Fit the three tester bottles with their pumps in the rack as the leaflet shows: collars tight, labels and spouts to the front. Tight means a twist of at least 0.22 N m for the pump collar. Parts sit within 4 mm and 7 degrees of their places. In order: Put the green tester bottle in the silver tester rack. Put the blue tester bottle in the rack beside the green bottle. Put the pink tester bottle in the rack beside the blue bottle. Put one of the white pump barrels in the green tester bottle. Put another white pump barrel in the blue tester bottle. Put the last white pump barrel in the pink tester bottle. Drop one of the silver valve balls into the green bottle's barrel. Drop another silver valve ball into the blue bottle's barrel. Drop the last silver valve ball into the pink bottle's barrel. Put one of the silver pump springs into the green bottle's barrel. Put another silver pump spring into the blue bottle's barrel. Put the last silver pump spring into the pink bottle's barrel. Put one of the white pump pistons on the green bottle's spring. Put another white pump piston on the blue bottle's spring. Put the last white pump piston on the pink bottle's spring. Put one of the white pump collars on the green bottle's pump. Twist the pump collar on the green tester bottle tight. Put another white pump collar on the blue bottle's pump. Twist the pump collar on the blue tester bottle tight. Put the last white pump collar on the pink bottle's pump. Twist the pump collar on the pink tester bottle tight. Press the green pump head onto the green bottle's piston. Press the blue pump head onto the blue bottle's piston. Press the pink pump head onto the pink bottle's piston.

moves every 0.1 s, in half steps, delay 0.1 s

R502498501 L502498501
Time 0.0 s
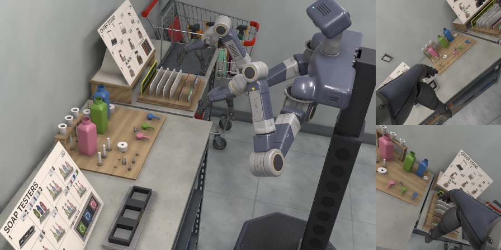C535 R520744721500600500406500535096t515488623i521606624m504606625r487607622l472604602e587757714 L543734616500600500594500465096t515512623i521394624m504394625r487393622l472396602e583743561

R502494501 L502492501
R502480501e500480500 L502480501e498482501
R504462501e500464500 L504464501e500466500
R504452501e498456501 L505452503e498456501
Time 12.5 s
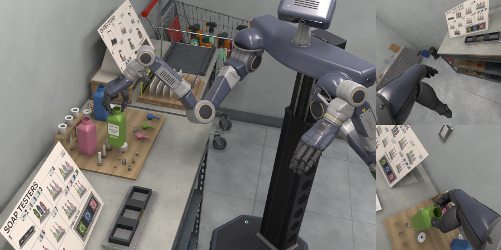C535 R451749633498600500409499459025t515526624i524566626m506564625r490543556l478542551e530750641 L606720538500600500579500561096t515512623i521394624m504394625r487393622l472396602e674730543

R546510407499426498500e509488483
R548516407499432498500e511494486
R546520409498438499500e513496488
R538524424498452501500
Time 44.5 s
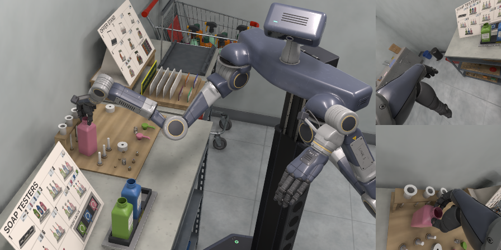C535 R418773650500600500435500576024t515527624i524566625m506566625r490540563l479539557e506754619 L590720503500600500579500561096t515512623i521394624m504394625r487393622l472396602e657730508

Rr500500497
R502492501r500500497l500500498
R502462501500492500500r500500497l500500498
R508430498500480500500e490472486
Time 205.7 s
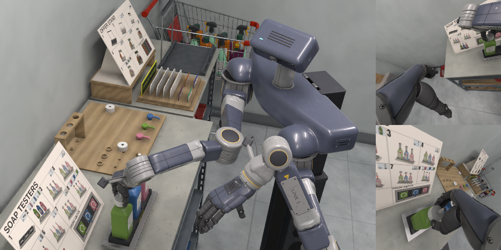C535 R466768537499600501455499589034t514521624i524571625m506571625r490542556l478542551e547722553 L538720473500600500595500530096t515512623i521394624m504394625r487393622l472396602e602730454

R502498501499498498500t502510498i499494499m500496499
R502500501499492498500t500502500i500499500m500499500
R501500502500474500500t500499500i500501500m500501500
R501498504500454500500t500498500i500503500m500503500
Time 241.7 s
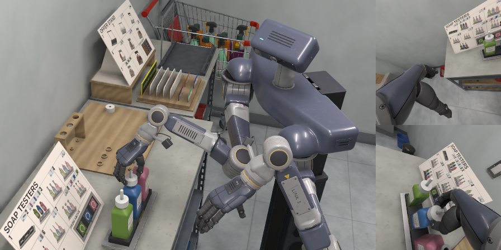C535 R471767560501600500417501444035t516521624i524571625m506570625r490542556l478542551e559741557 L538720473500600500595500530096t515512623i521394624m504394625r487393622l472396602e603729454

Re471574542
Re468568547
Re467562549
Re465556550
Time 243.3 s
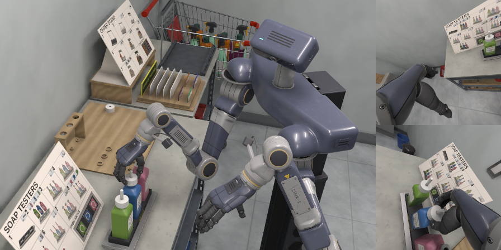C535 R471767560501600500417501444035t516521624i524571625m506570625r490542556l478542551e533777594 L538720473500600500595500530096t515512623i521394624m504394625r487393622l472396602e603730454

Rt500517496
Rt500514497i499493498m500494498
R502500501501498502500t500505499i500497499m500498499
R501500498501494502500t500499500i500501500m500501500
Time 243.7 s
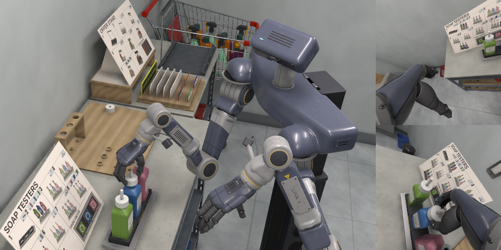C535 R471767560501600500417501444035t516521624i524571625m506570625r490542556l478542551e533777594 L538720473500600500595500530096t515512623i521394624m504394625r487393622l472396602e603729454

R501500498501478502500t500498500i500502500m500502500
R502500499501458502500t501497500i500503500m500503500
R502500501500438500500t500496500i500504500m500504500
R501498504500424500500t500495500i500506500m500507500r500498503l500500502
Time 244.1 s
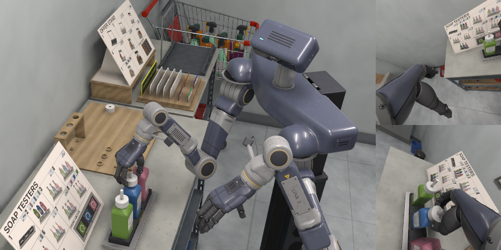C535 R471767559500600501433500426041t516517624i524574625m506573625r490542556l478542551e531776595 L538720473500600500595500530096t515512623i521394624m504394625r487393622l472396602e603729454

R501498504498418501500t499498500r500498506l501498505
R501498502498416499500i499503500r500498506l500499503
R501498502500422500500r500500502l501498505e437476541
R502498501500428500500r500500502e426480576
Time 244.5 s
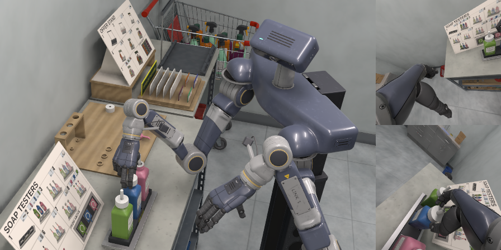C535 R471767559500600500489500401050t515514624i524579625m506579625r490540562l478540555e522772596 L538720473500600500595500530096t515512623i521394624m504394625r487393622l472396602e603730454

R504500505499426498500r500500502e426470582
R502500506500422500500l500500502e426454574
R501500504500418500500r500500502e429438565
R502500501499418498500r500500502l500500501e432424551
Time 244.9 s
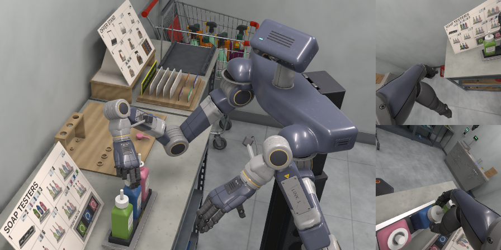C535 R471767559499600501546501411050t515515624i523579625m506579625r490540564l479539559e506765613 L538720473500600500595500530096t515512623i521394624m504394625r487393622l472396602e603730454

R502500501499418498500e437410540
R503502503499416498500e441396526
R501500504499424498500e452394508
R501498504498438499500e465404496
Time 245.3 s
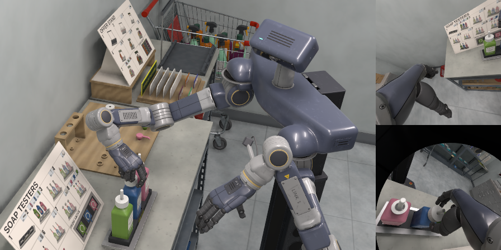C535 R472768559500600501590501457050t515515624i523579625m506579625r490540566l479539560e492745622 L538720473500600500595500530096t515512623i521394624m504394625r487393622l472396602e603730454

R502498501498458501500e481432491
R501498502500480500500
hold
R503500503
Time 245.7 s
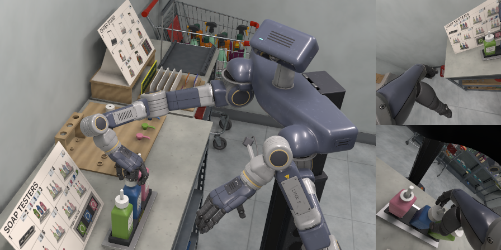C535 R471767559500600501598500482050t515515624i523579625m506579625r490540566l479539560e487731621 L538720473500600500595500530096t515512623i521394624m504394625r487393622l472396602e603730454

hold
hold
R502498501498504501500t500505500i500495500m500495500e497494503
R504498501498506501500e497490509
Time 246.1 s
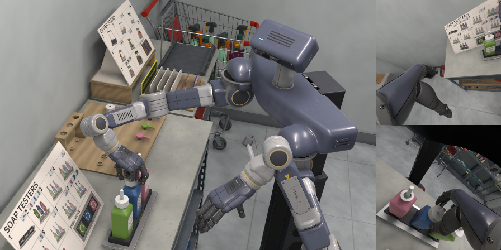C535 R471767559500600500598500481049t515515624i523579625m506579625r490540566l479539560e487731621 L538720473500600500595500530096t515512623i521394624m504394625r487393622l472396602e603730454

R503498503500506500500t500505500i500495500m500495500e498492509
R501500504500506500500t500504500i500496500m500495500e497492505
Ri500496500m500495500e500492506
R503498503498508501500t500498500i500499500m500495500
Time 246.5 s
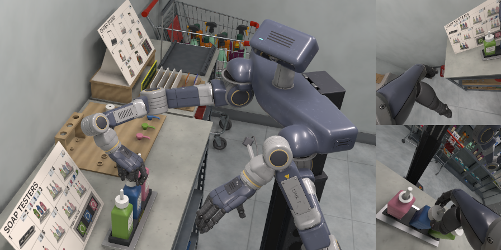C535 R471767559500600500597500477038t515520624i523573625m506572625r490540566l479539560e486729623 L538720473500600500595500530096t515512623i521394624m504394625r487393622l472396602e603730454

R503498503498524501500t500503500i500499500m500499500e497496526
R501500504500542500500t501511498i500497499m500498498r500500498l500500498
R501500504500570500500t502518497i499493499m500495498r500500497l501500497e507520567
R501500502500596500500t502517496i499492498m500493497r500500497 L501498504
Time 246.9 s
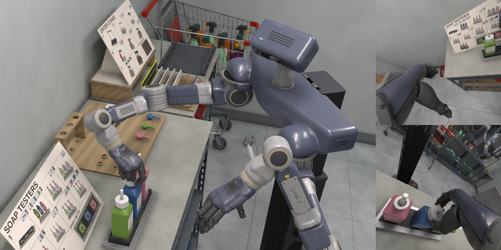C535 R472767559499600500589501454036t514521624i524572625m506571625r490540565l478539558e486729629 L538720473500600500595500530096t515512623i521394624m504394625r487393622l472396602e603730454

R501500504498606501500t502517497i499491499m500491498r500500497l501501497
R503500503498608501500i499491498r500500497
R502500501498606499500t503516497r500500497l500500498
R501500502498602501500t503517496r500501497l500500498
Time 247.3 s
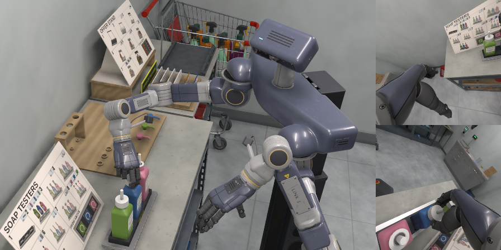C535 R471767560500600501528501404035t514521624i524571625m506571625r490540561l479540555e491737648 L538720473500600500595500530096t515512623i521394624m504394625r487393622l472396602e603730454

R501500502498596501500e516488545
R502500501498592501500r500501498l500501498
R502500501500590500500
R502500501500590500500e486486481
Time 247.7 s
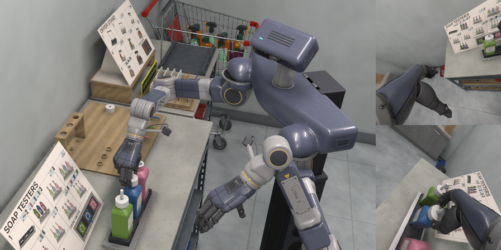C535 R471768560500600500457500410035t514521624i524571625m506570625r490541558l478541553e495736658 L538720473500600500595500530096t515512623i521394624m504394625r487393622l472396602e603730454

R502500499500592500500t503517496r500501499l500501499
R500500500500600500500
R500502500500606500500e470492411
R502502501500610500500t503517496r499501499l500500499
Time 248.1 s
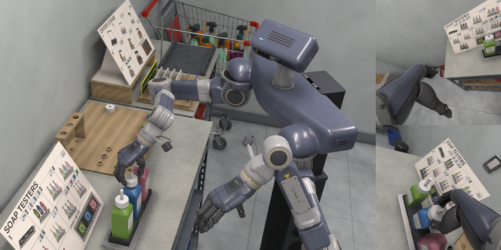C535 R471768560500600499408500461035t515521624i524571625m506570625r490542557l478542552e491734650 L538720473500600500595500530096t515512623i521394624m504394625r487393622l472396602e603730454

R502502501502610499500e476470390
R502502501502610499500e478434398
R503502503504610499500e486414404
R503502503503610497500e496396409 Le500500500
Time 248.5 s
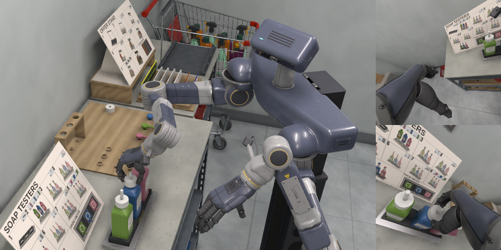C535 R471768559500600499409500542035t515521624i524571625m506570625r490542556l478542551e486727628 L538720473500600500595500530096t515512623i521394624m504394625r487393622l472396602e603729454

R501500504502606499500e509398416
R501500502500586500500e513430440
R502500501499560498500e511464461
R503500503499530498500
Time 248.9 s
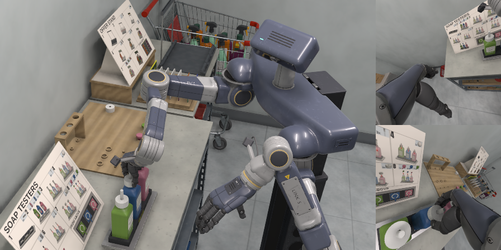C535 R471768559499600500458500591035t515521624i524571625m506570625r490542556l478542551e487707612 L538721473500600500595500530096t515512623i521394624m504394625r487393622l472396602e603729454

R501500504499510498500
hold
hold
R502500501500496500500t503513497i499494499m500494498e503488495
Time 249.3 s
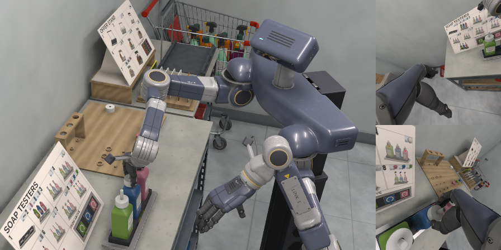C535 R471768560500600500467500594035t515521624i524571625m506570625r490542556l478542551e487706610 L538720473500600500595500530096t515512623i521394624m504394625r487393622l472396602e603729454

R502500501500492500500t501504500i500498500m500498500e503482497
R502500501500476500500t500499500i500501500m500501500e501484504
R501500502500454500500t499498500i500502500m500502500
R499500504500426500500t499497500i500503500m500504500
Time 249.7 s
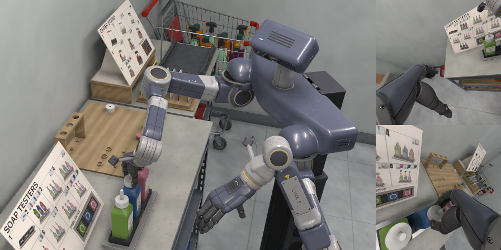C535 R471768559500600500454500589038t516519624i524573625m506571625r490542556l478542551e488702610 L538720473500600500595500530096t515512623i521394624m504394625r487393622l472396602e603729454

R499500504500402500500t499496500i500504500m500505500e497468561
R501498504500392500500t500496500i500505500m500507500r500500503l501499504
R503498503500390500500m500505500r500499504l500499503e504470591
R502498501500390500500r500498507l501498506
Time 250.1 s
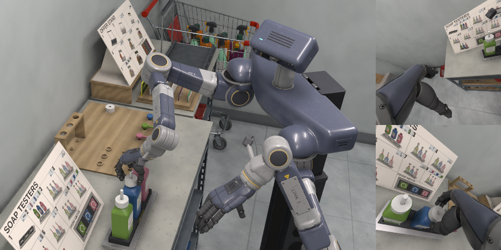C535 R471768560500600500406500533048t515515624i524578625m506578625r490542558l478541553e487697623 L538720473500600500595500530096t515512623i521394624m504394625r487393622l472396602e603729454

R502498501500390500500l500500503e514492604
R502498501498396501500r500501503l500500503
R501498502498402499500r500500502l500500502e523506593
R501498502498414499500r500500502
